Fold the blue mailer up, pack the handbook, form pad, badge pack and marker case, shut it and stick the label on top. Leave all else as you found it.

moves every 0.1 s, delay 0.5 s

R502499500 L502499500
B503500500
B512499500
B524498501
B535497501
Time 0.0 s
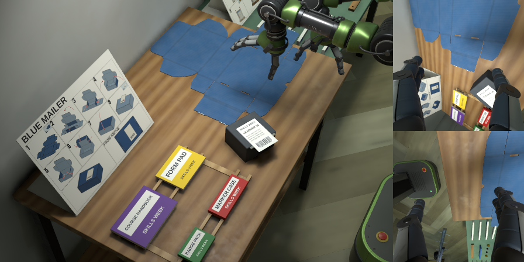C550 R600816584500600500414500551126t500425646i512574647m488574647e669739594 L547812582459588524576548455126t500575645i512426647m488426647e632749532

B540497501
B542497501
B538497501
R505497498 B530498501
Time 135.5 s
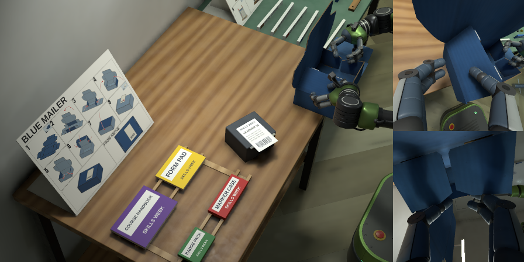C550 R630844622449511415584486448030t500480644i512530647m488524646e728794608 L605835570468562572580476556037t500525643i512471645m488470645e692795499

L499511508500501487500
L499510506500501487500t500502500
L499510505500501488500t500499500
L499509504499501488500t500498500
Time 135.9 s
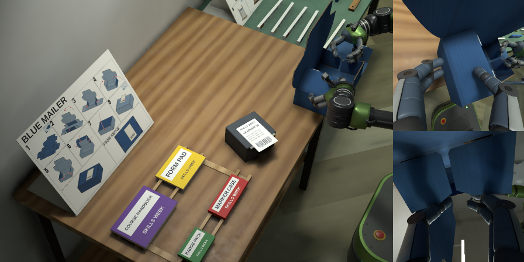C550 R630844622449511415584486448030t500480644i512529647m488524646e728794608 L605838573478565573576465554058t500539645i512464647m488464647e687796500

L500509504497499492500t500497500
L501507504494497495500t500496500
L503505503491495500500t500495500
L503503502490494503500t500494500
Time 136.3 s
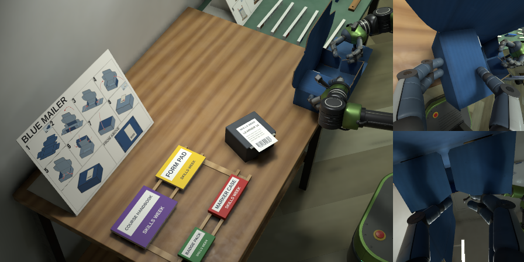C550 R630844622449511415584486448030t500479644i512529647m488524646e728794608 L605841575488567573572454553062t500543646i512464647m488464647e681796502

L503502502490493505500t500498500i500501500m500501500
L503502501490493506500t500494498i500505499m500505499
L503503501490493506500t500490498i500508499m500508499
L503504502490493506500t500497500i500498500m500499500
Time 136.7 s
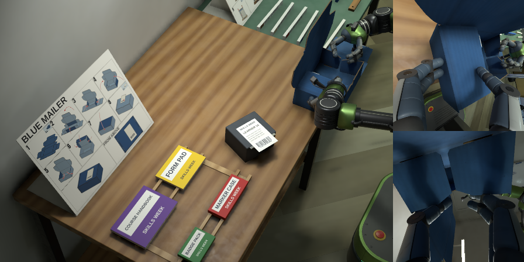C550 R630844622449511415584486448030t500479644i512529647m488524646e728794608 L606844576493571570566451556060t500542646i512464647m488464647e678796503

L503506502490493505500m500496501
L504507502490494506500i500495501
L504508502490494506500t500501500i500498500
L504509502490494506500t500501500
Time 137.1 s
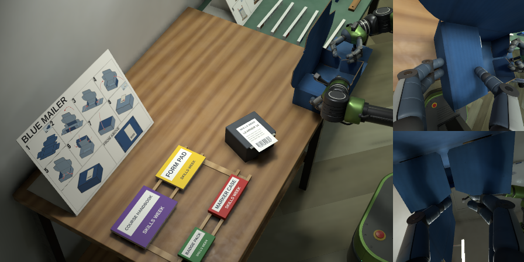C550 R630844622449511415584486448030t500479645i512528647m488524646e728794608 L607844577484577561564461566054t500538645i512467646m488467646e684796501

L503509502490494505500
L503509502491494505500m500500499
hold
L501505501
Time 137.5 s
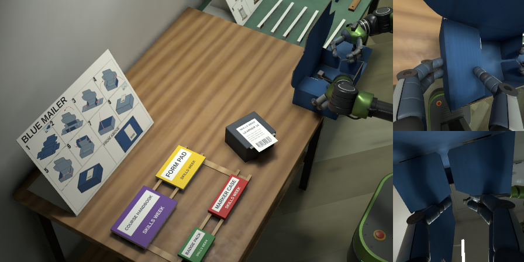C550 R630844622449511415584486448031t500478645i512529647m488524646e728794608 L607846577477582553562470573056t500537645i512463647m488464647e687796500

Lt500500501
hold
hold
hold
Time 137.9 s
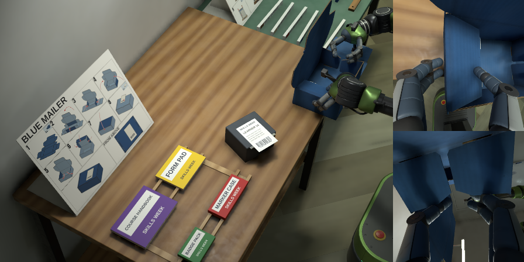C550 R630844622449511415584486448031t500478645i512529647m488524646e728794608 L608848577468585542558482579057t500538645i512463647m488463646e690796497

L498507500497498502500i500505500m500505500
L497512499495497503500t500500499
L496515498494497503500i500505500
L497515497495498502500i500505500m500505500
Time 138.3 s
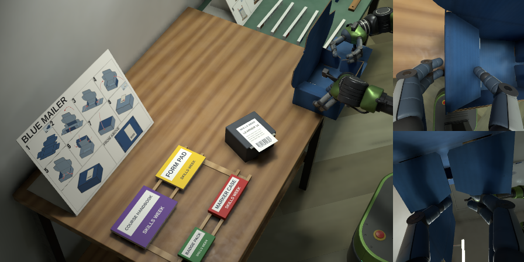C550 R630844622449511415584486448031t500478645i512529647m488524646e728794608 L609849577467585542558483580057t500538646i512463647m488463646e691795497

L497513497496498502500i500505500m500504500
L498512497i500505500m500505500
L498510496i500505500m500504500
L497508496500500500500i500505500m500504500
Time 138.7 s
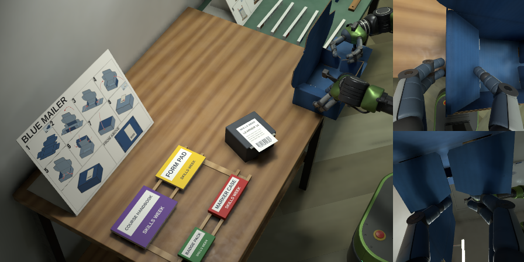C550 R630844622449511415584486448031t500478645i512529647m488524646e728794608 L608851576465586538556487582053t500538645i512468647m488467646e691795497

L497506496i500505500m500504500
L497505497i500505500m500504500
L497503497i500505500m500504500
L497502496t500500501i500505500m500504500
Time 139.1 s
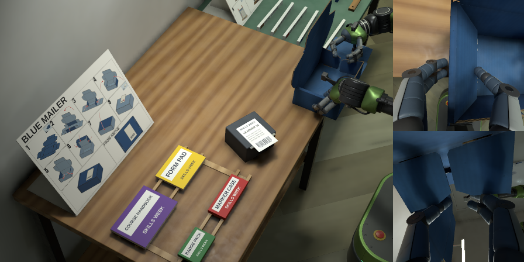C550 R630844622449511415584486448031t500478645i512529647m488524646e728794608 L607854575463586535555490583049t500538645i512473647m488472646e691795497

L498501496499500500500i500505500m500504500
L498501497498499501500i500505500m500504500
L498500498496498502500t500499500i500505500m500504500
L499500499495497502500t500500499i500505500m500504501
